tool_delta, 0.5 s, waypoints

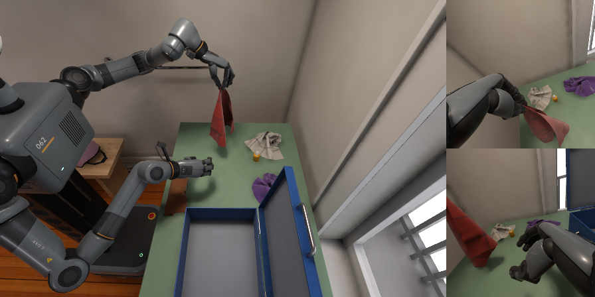R -102 688 533, 18 63 75, 97 0 -23, 44, tips 17 17 123, 26 77 125, 6 77 125, -15 78 121. L -20 476 728, 5 99 -14, -97 1 -25, 2, tips 15 -46 123, 24 -54 126, 6 -74 124, -15 -74 121. Base. Camera 825, -2 76 65, 100 2 0

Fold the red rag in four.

R504499498485505513501t500500500i500500500m500500500r500501500 L508499499504507478498t504486495i499512496m500500500r501501500 B500500500
